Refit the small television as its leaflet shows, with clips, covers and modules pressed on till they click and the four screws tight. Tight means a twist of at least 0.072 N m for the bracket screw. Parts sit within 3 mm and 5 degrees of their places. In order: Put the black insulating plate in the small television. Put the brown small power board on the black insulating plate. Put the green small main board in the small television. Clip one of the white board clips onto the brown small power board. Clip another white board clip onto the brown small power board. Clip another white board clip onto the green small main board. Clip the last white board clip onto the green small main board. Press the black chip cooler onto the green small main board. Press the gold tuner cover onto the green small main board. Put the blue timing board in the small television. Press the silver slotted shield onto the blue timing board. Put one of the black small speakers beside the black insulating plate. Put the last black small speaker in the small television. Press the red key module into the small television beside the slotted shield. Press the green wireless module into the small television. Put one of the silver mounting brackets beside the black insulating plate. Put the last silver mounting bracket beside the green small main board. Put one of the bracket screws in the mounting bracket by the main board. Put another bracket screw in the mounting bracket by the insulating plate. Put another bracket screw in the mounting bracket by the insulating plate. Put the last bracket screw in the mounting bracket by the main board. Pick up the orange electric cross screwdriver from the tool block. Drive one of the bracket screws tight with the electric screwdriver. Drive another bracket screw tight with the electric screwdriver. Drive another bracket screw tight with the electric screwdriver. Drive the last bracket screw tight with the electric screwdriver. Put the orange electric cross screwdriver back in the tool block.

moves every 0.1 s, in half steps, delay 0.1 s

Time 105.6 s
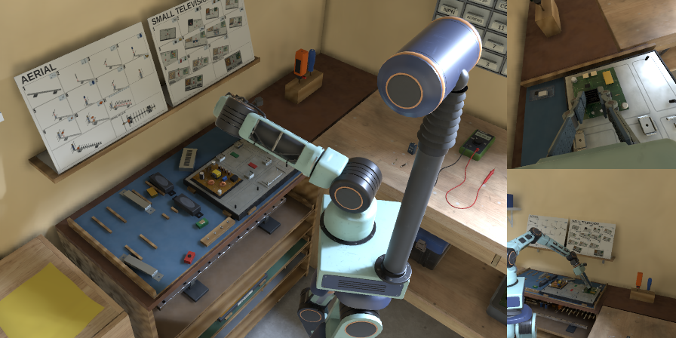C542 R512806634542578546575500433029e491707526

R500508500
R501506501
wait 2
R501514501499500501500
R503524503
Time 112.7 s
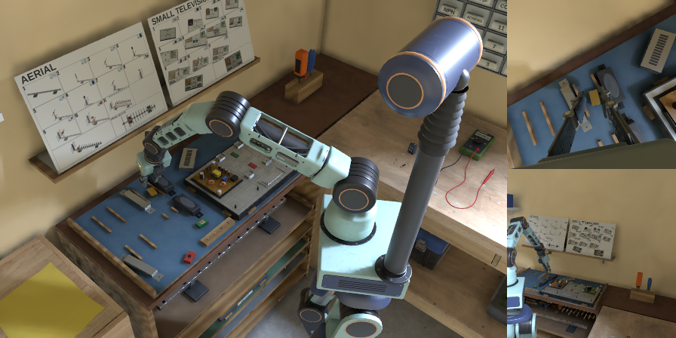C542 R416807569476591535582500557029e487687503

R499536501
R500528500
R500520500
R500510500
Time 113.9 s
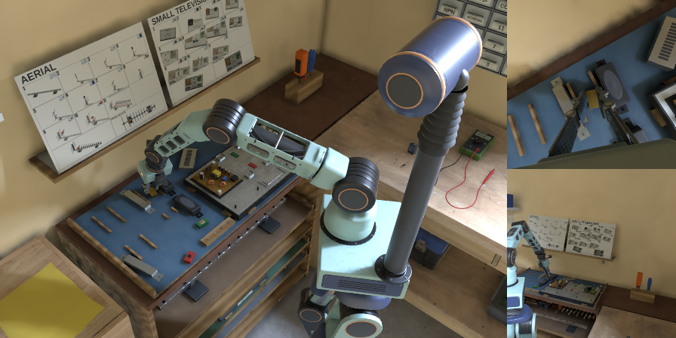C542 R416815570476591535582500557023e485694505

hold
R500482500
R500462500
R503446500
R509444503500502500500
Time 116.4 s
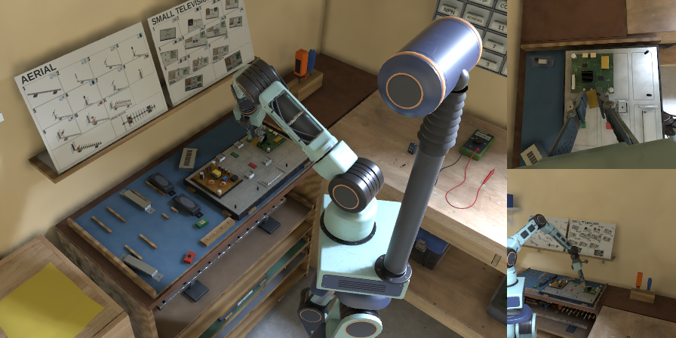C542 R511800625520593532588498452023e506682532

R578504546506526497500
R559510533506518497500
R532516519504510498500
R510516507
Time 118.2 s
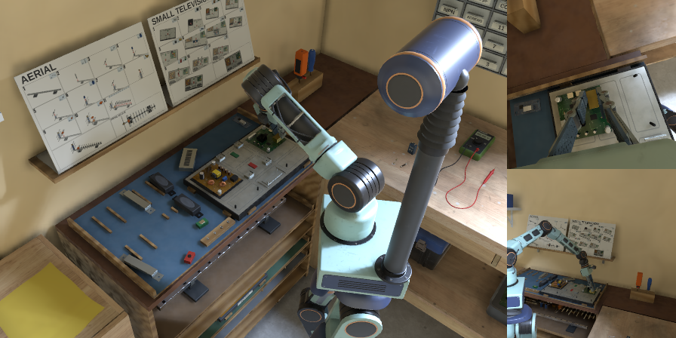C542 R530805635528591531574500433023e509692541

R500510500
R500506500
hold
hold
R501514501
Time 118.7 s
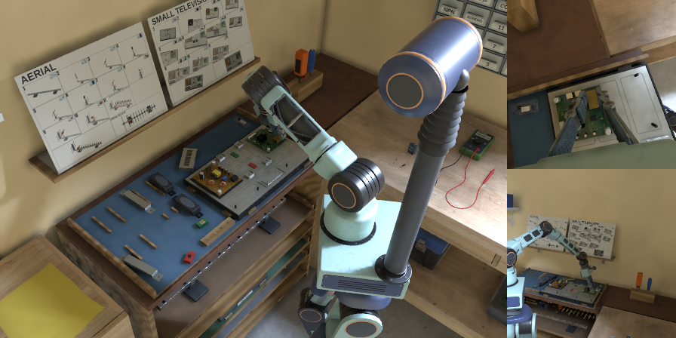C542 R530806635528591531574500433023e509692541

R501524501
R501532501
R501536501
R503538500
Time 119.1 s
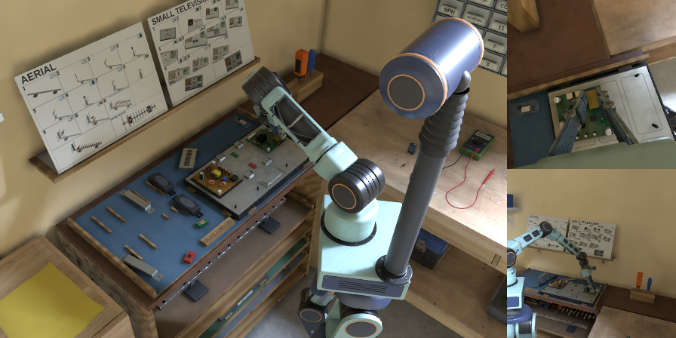C542 R530807636528590532574500433023e509693542

R503540503
hold
hold
hold
R503528500
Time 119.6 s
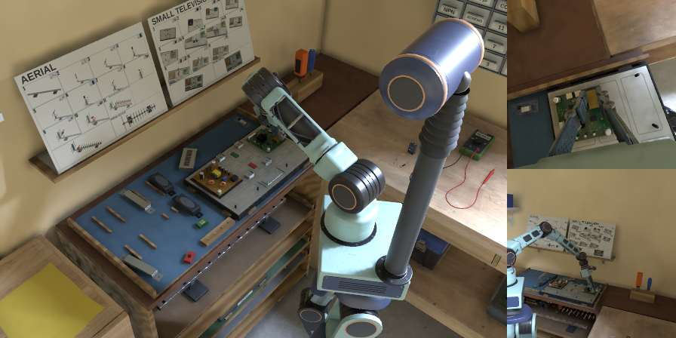C542 R530807636528590532574500433023e509694542

R501516499
R501508499
R501502499
R501498499
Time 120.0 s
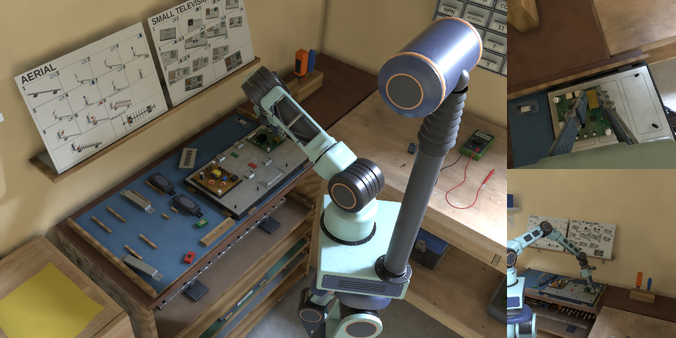C542 R530807636528590532574500433023e509693541

hold
R501496499
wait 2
R501496499500500500510
R501496499500500500508
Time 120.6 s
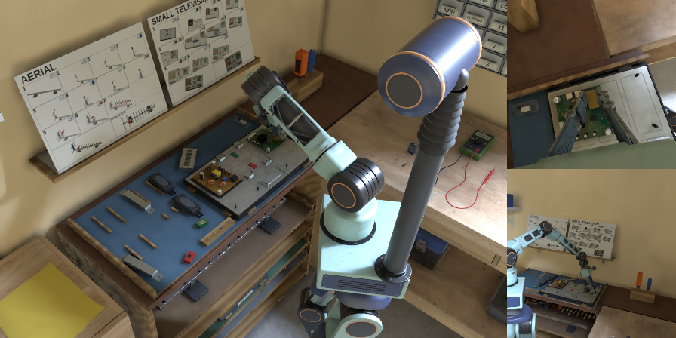C542 R530807636528591532574500433023e509692541

R500498500
hold
hold
hold
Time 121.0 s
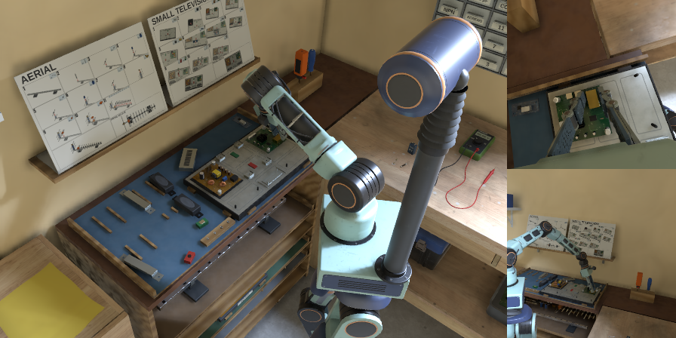C542 R530806635528591532574500433031e509692541

R496482504502504504500
R489468512503512511500
R477474525511528527500
R463492539515544542495
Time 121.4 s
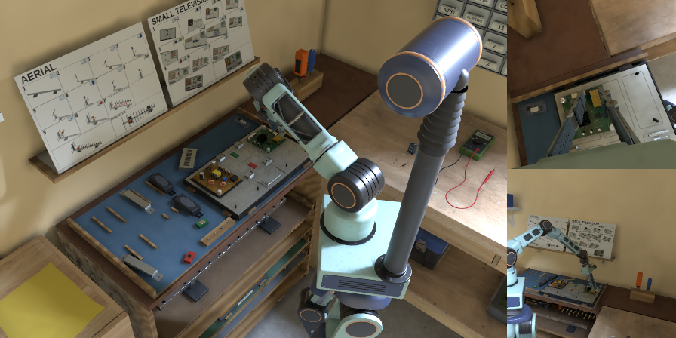C542 R528802637525591532570506428031e510690541

R455498548516552550500
R453500550513554553500
R453500550510554553500
R453500550507554556500
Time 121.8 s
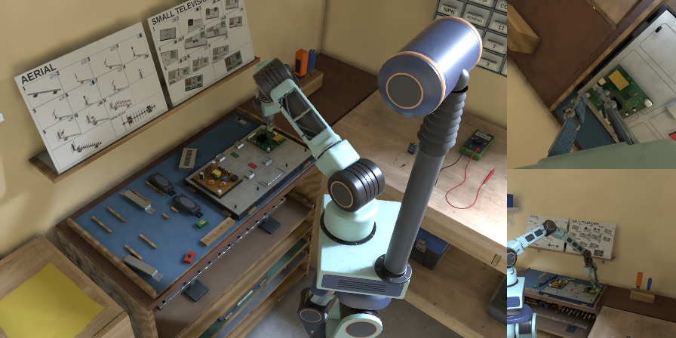C542 R517802648501593537524536410026e518690548

R453500550503554558500
R453500550500554558500
R451500550498552558500
R451500550495550558500
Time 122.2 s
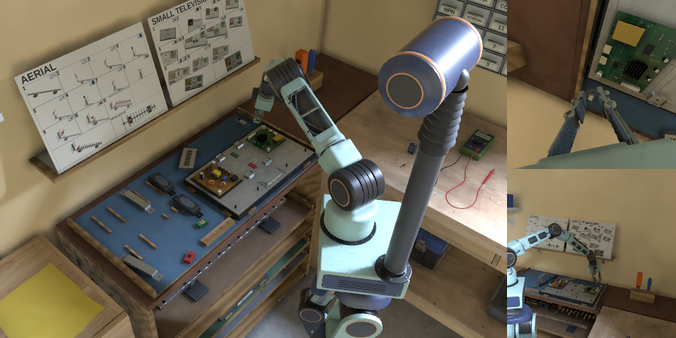C542 R507802659479588542470535411026e527694555

R455500548491548557500
R458502545486544556500
R463506539487536549500
R471512531491528538500
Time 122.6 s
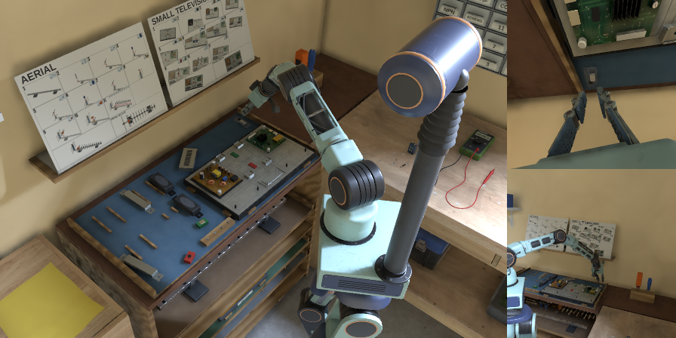C542 R499802668462581545436512424026e533701560

R482518516495516523500
R492522506
R499518501
R500510500500500500500
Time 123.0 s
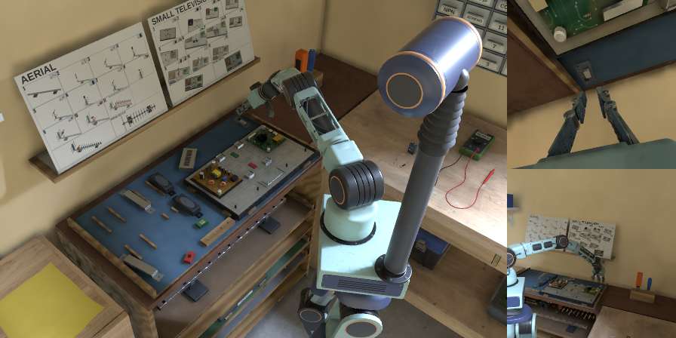C542 R495806671455577546428500431026e537708563

hold
hold
hold
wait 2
R503518497500496500500
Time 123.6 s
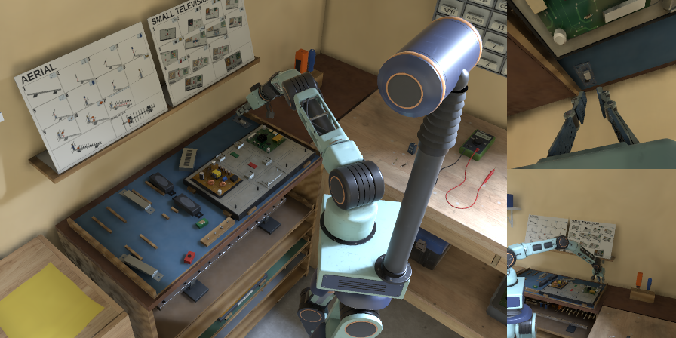C542 R495807671455577546428500431026e537709563

R505536494500494500500
R504544496
R501536499
R500528500
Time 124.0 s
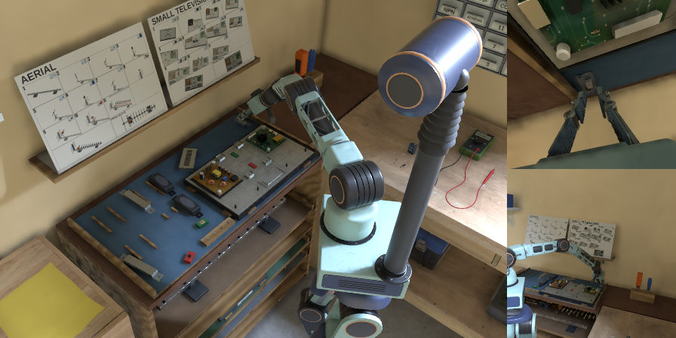C542 R496815670454577545430499429026e539715564

R501522501
hold
hold
hold
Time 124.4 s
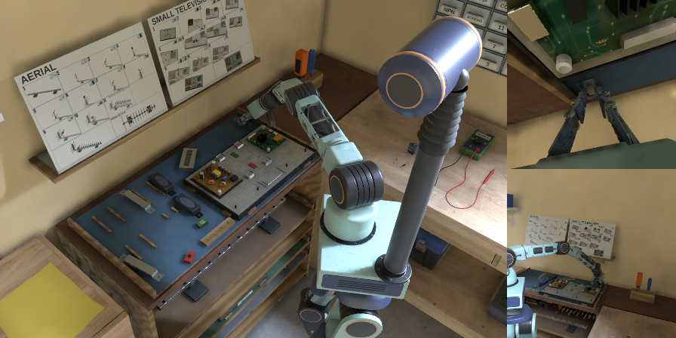C542 R496817670454577545430500429026e539718564

R499502499500500500474
hold
hold
hold
hold
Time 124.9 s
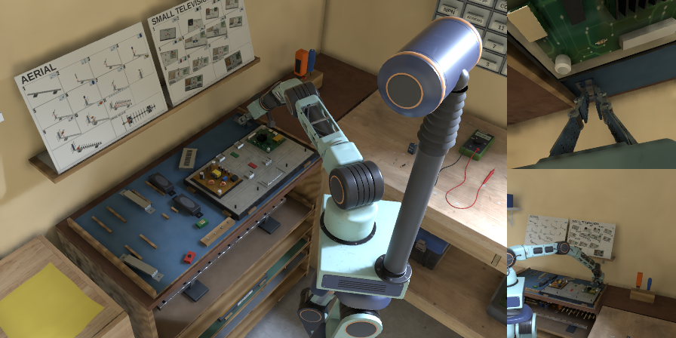C542 R496818670454577545430500429014e539718564

hold
hold
hold
hold
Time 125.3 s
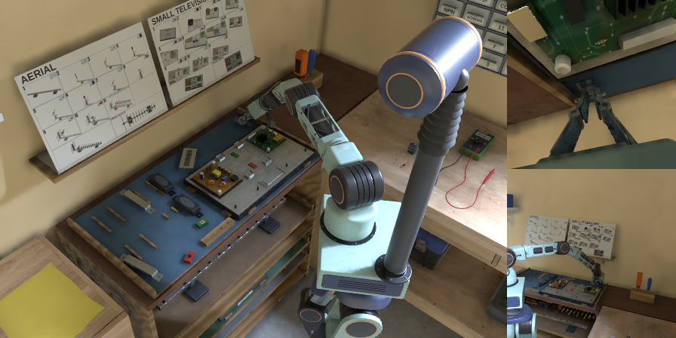C542 R496818670454577545430500429013e539718564

hold
R500480500
R501460499
R503446497500498500500
R504444490500494497500
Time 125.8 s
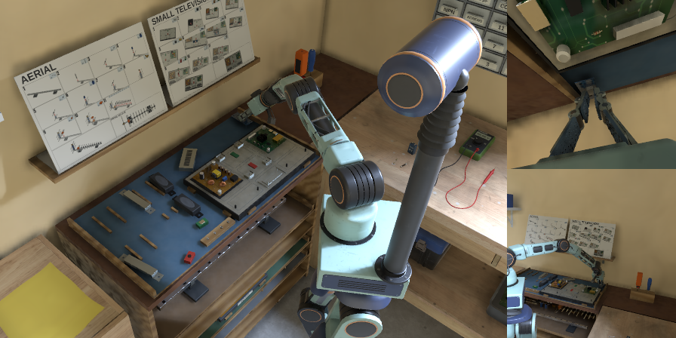C542 R496812670454577545430500429013e539714564

R512450464497480492500
R521462434494466483500e495434485
R531480411494454480500e498438484
R535496398492444479500e507450487
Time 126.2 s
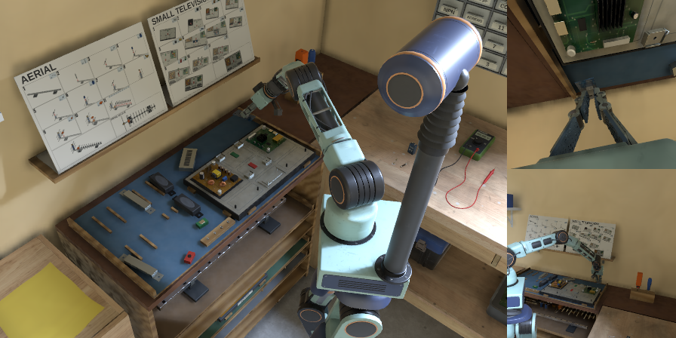C542 R500802658453582533448504415013e538697561

R539502391491438483500
R539502394491440486500
R539502391490438490500
R536502391490436493500
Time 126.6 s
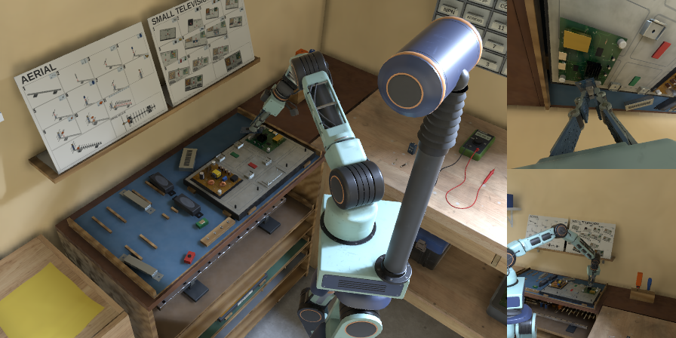C542 R507802637453588510484503401013e541690559

R537502390490436499500
R539502391490436505500
R539502391490436507500
R536502394489438512500
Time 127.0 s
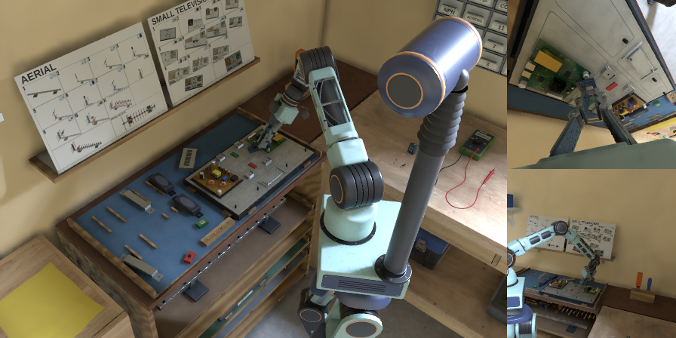C542 R515802614454587483531498405013e546685558

R535502396489442514500
R534502400489446517500
R528508417492454517500
R522514438492466514500
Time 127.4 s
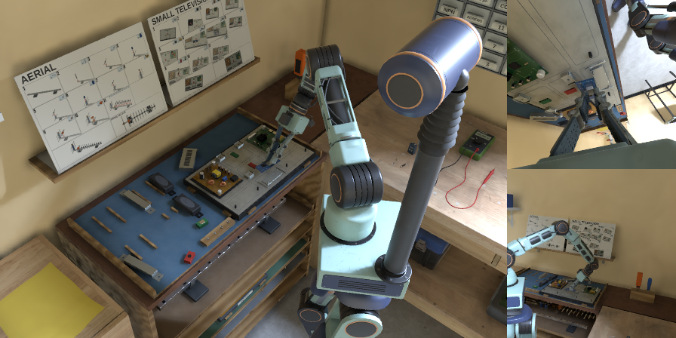C542 R523802590457579457569498428013e552684559

R513518466495480509500
R505520489
R501514499
R500508500
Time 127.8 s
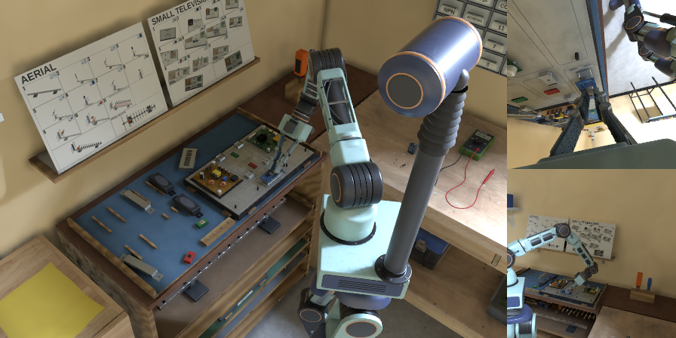C542 R525806586458576451576500435013e553687561

R500504500
hold
hold
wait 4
R504502504
